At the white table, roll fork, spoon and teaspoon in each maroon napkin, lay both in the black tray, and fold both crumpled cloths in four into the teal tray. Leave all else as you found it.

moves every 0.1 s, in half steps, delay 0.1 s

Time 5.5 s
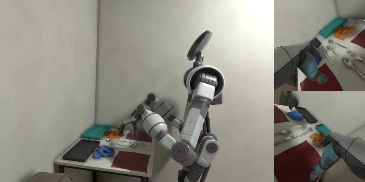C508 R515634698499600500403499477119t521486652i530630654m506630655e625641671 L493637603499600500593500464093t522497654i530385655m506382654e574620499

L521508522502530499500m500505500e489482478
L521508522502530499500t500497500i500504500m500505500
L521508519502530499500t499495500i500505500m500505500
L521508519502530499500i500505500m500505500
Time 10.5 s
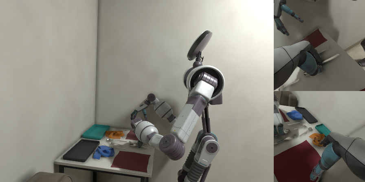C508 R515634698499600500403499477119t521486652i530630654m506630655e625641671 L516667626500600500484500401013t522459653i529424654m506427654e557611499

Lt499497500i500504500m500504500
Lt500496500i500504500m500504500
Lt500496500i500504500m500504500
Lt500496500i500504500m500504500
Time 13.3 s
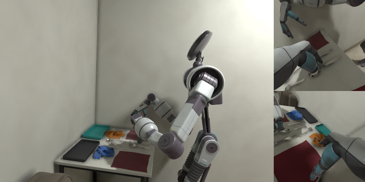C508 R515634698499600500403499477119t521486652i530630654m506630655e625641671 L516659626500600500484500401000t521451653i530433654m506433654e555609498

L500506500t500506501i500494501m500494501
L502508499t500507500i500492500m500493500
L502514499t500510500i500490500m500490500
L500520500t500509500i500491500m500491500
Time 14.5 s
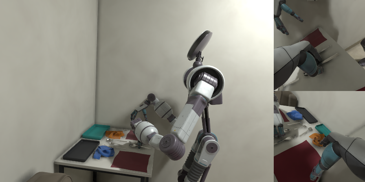C508 R515634698499600500403499477119t521486652i530630654m506630655e625641671 L516668625500600500484500401026t521465653i530419655m506419655e557611499

Lt500496500i500504500m500504500
Lt500494500i500505500m500505500
Li500506500m500505500
Lt500494500i500506500m500506500
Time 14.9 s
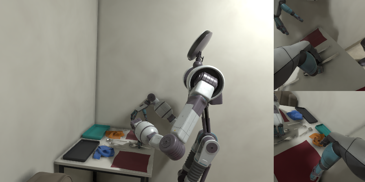C508 R515634698499600500403499477119t521486652i530630654m506630655e625641671 L516667625500600500484500401017t521461654i530424655m506424655e557611499

Lt500494500i500506500m500505500
Lt500494500i500506500m500506500
Lt500493500i500506500m500506500
Lt500493500i500506500m500506500
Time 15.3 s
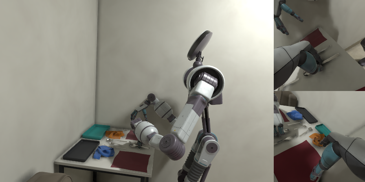C508 R515634698499600500403499477119t521486652i530630654m506630655e625641671 L516667625500600500484500401005t521456654i530431655m506431655e557611499

Lt500497499m500506499
Lt500494498i500503498m500500499
Lt501491496i500505497m500500498
Lt501487496i499506497m500500499
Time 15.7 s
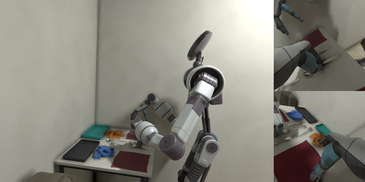C508 R515634698499600500403499477119t521486652i530630654m506630655e625641671 L516667625500600500484500401003t521455654i530432655m506432654e557611499

Lm500502499
Lt501491497m500503499
Lt501495498
hold
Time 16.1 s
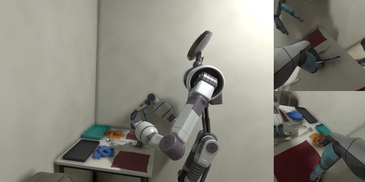C508 R515634698499600500403499477119t521486652i530630654m506630655e625641671 L516668625500600500484500401000t521449652i529434654m506434653e557611499

hold
L500496500t501495499
L500490500
L500484500
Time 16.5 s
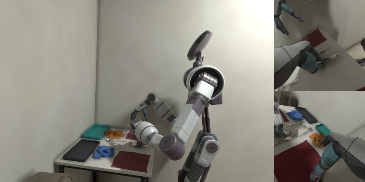C508 R515634698499600500403499477119t521486652i530630654m506630655e625641671 L516667625500600500484500401000t521449652i529434654m506434653e557611499

L500484500i500505499
L500490500
hold
Lt501494498i500505498m500501500
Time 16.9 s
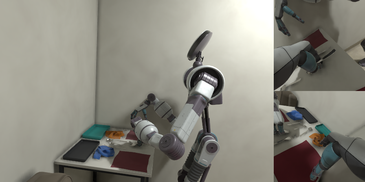C508 R515634698499600500403499477119t521486652i530630654m506630655e625641671 L516665625500600500484500401000t521449652i529435654m506434653e557610498

hold
hold
L500504500
L500510500
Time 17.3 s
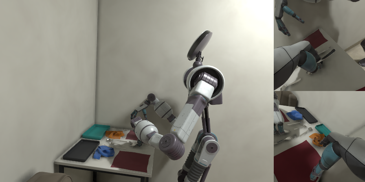C508 R515634698499600500403499477119t521486652i530630654m506630655e625641671 L516665625500600500484500401000t521449652i530435654m506435653e557610499

L500512500
L500512500
Lt501498499i500502499m500499500
Lt501504501i500497500m500495501
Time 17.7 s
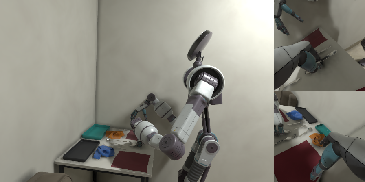C508 R515634698499600500403499477119t521486652i530630654m506630655e625641671 L516667625500600500484500401000t521449652i530434654m506435653e557611499

Lt500508501i500493500m500493501
Lm500493501
hold
hold
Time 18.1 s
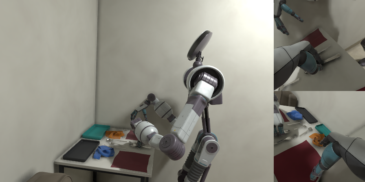C508 R515634698499600500403499477119t521486652i530630654m506630655e625641671 L516667625500600500484500401008t521456653i530428654m506427654e557611499

Lt500504500i500496500m500496500
Lt500505500i500495500m500496500
hold
hold
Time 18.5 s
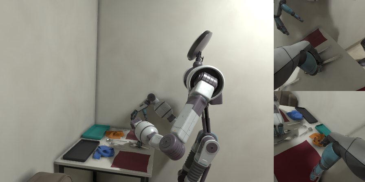C508 R515634698499600500403499477119t521486652i530630654m506630655e625641671 L516667625500600500484500401017t521460653i530423654m506423654e557611499

hold
Lt501502500i500498500m500498500
Lt500504500i500496500m500496500
Lm500496500
hold
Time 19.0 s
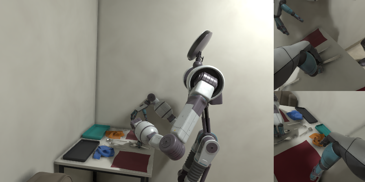C508 R515634698499600500403499477119t521486652i530630654m506630655e625641671 L516667625500600500484500401025t521464653i530419654m506419655e557611499

L500498500
L498482501
L496464501
L494450502
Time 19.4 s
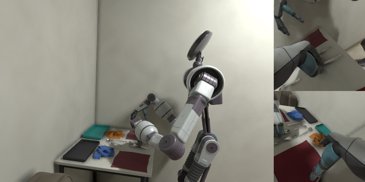C508 R515634698499600500403499477119t521486652i530630654m506630655e625641671 L515663626500600500484500401026t521465653i530419654m506419655e556610499

L494448502
L494464502
hold
hold
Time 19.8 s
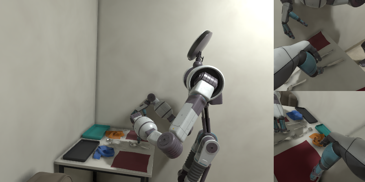C508 R515634698499600500403499477119t521486652i530630654m506630655e625641671 L514656626500600500484500401026t521465653i530419654m506419655e554608498

hold
hold
Lt500506501i499493502m500504497
Lt500520503i497478503m501518483
Lt500534502i494462501m502525462
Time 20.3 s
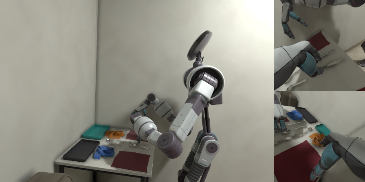C508 R515634698499600500403499477119t521486652i530630654m506630655e625641671 L514656626500600500484500401038t521476655i528405657m506431645e554608498

Lt501538499i493461497m502522447
Lt501528497i495475496m502510461
Lt500519496i497487496m501500477
Lt500509498m500499491
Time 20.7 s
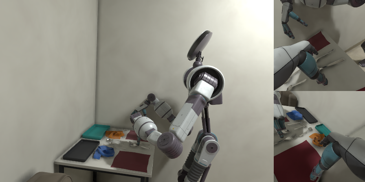C508 R515634698499600500403499477119t521486652i530630654m506630655e625641671 L514656626500600500484500401079t521509653i522373654m508446598e554608498

Lt500505499
hold
hold
Lt500495501i500508502
Lt500491501i500512502
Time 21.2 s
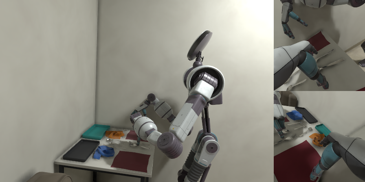C508 R515634698499600500403499477119t521486652i530630654m506630655e625641671 L514656626500600500484500401084t521513652i521371653m508446593e554608498

Lt500489501i500514502
Lt500489501i500512501
Lt500489500i500511500
Lt500489500i500511500
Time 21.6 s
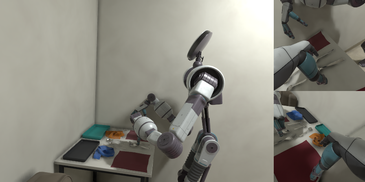C508 R515634698499600500403499477119t521486652i530630654m506630655e625641671 L514656626500600500484500401062t522499653i521388655m508446593e554608498

Lt500489500i500504500
Lt500495500i500504500
Lt500496500
Lt500499500i500504500m500500499
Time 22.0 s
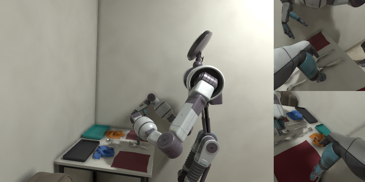C508 R515634698499600500403499477119t521486652i530630654m506630655e625641671 L514656626500600500484500401048t522489653i521397655m508446593e554608498

Lt500501500i500501500m501500500
Lt499500500
Li500500498
Lt500497498i500504493
Lt501493491i501507487m499500500
Lt503490484i503509484
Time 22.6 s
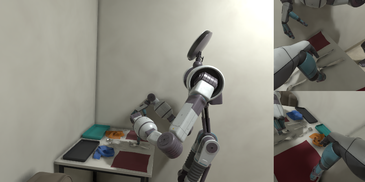C508 R515634698499600500403499477119t521486652i530630654m506630655e625641671 L514656626500600500484500401045t521488652i522400650m509446593e554608498

Lt503490482i503509487
Lt502492488i502509493
Lt500492494i501510498
Lt499491498i501510500
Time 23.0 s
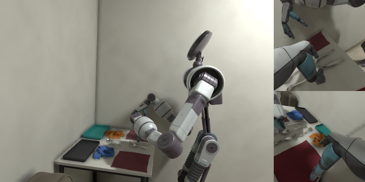C508 R515634698499600500403499477119t521486652i530630654m506630655e625641671 L514656626500600500484500401027t525475634i525412635m508446593e554608498

Lt500492499i501505500
Lt500494500i500505500
Lt500494500i500503500
Lt500503500i500502499
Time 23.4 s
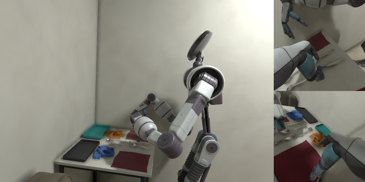C508 R515634698499600500403499477119t521486652i530630654m506630655e625641671 L514656626500600500484500401012t524465633i526420636m508446593e554608498

Lt500504500i500501500
Lt500501500
Lt500496500
hold
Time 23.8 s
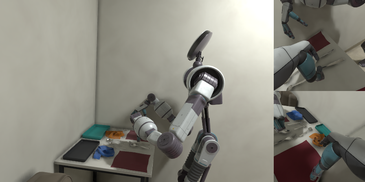C508 R515634698499600500403499477119t521486652i530630654m506630655e625641671 L514656626500600500484500401014t524467633i526421636m508446593e554608498

Lt500500499i500501499
Lt500499499i500503499m500500498
Lt500499500i500500499m501500500
Lt500499500i500501500
Lt500497499i500502499m500500499
Lt501496499i501504499m500501496
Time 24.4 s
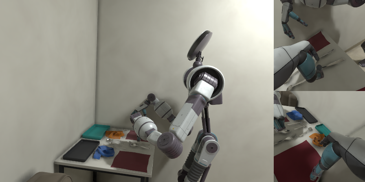C508 R515634698499600500403499477119t521486652i530630654m506630655e625641671 L514656626500600500484500401009t524463633i526423635m509446592e554608498

Lt500499501i500499501m500500501
L502502499500502500500t500500501m500500502
L516526494500508500500i499497501
L534556487500516500500
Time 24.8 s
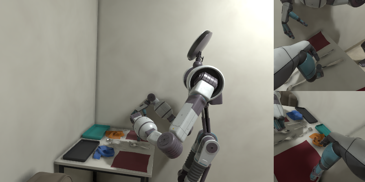C508 R515634698499600500403499477119t521486652i530630654m506630655e625641671 L515657626500600500483500401008t524462633i526422636m509446592e554608498

L535566489500514500500
L519554494500508500500
L507540499
L503530500
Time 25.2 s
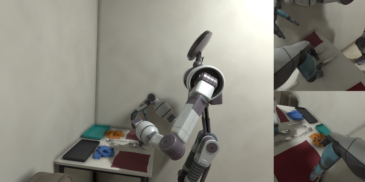C508 R515634698499600500403499477119t521486652i530630654m506630655e625641671 L520669624500600500475500403008t524462633i526422635m509446593e558610498

L500516500
L500506500
hold
hold
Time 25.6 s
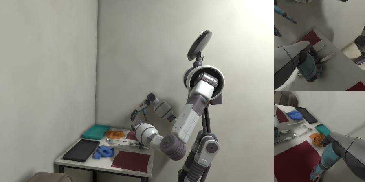C508 R515634698499600500403499477119t521486652i530630654m506630655e625641671 L520672624500600500475500403008t524462633i526422635m509446593e558611498

Lt500496500i500503500
Lt500494500i501505500
hold
Li501505500
Lt500498500i501505500
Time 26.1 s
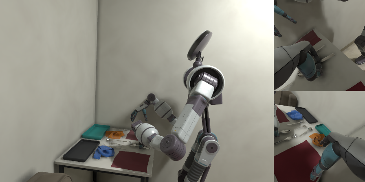C508 R515634698499600500403499477119t521486652i530630654m506630655e625641671 L520672624500600500475500403000t524457633i527426635m509446593e558611498

Lt500498500i500505500
Lt500497500i500505500
Lt500501500i500501500
Lt500499499i500502499m500500498
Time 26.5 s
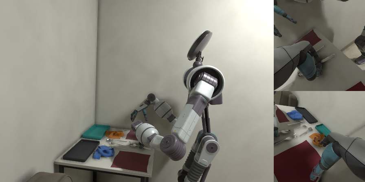C508 R515634698499600500403499477119t521486652i530630654m506630655e625641671 L520672624500600500475500403000t524455634i527431636m509446593e558611498

Li500502498m500501496
Lt500496498i500503498
Lt500497499m500500496
Lm500500496
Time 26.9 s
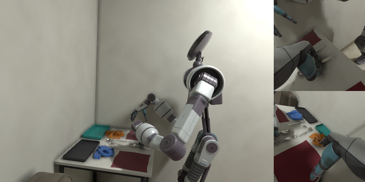C508 R515634698499600500403499477119t521486652i530630654m506630655e625641671 L520672624500600500475500403000t524455633i527431635m509447589e558611498

Lm500500496
Lm500500497
L500498500m500499497
L500492500
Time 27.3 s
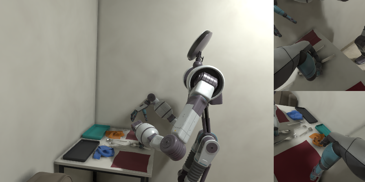C508 R515634698499600500403499477119t521486652i530630654m506630655e625641671 L520672624500600500475500403000t524455633i527432635m509446584e558611498

L500484500
L500480500
L499480498i500502500
L500482500t500497499
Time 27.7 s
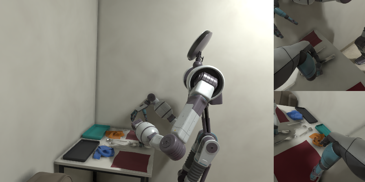C508 R515634698499600500403499477119t521486652i530630654m506630655e625641671 L520668624500600500475500403000t524455633i528433635m509445583e557610498

L500484500
hold
hold
L500500500
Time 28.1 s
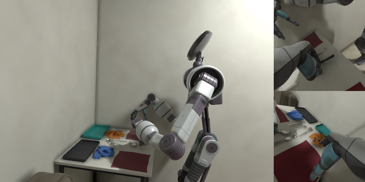C508 R515634698499600500403499477119t521486652i530630654m506630655e625641671 L520666624500600500475500403000t524454633i527432635m509445583e557609497

hold
L500496500
L500492500
L500486500
L500484500
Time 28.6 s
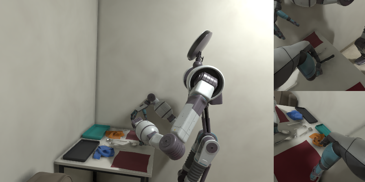C508 R515634698499600500403499477119t521486652i530630654m506630655e625641671 L520665624500600500475500403000t524454633i527432635m509445583e556609497

L500484500
L500484500
L500486500
hold
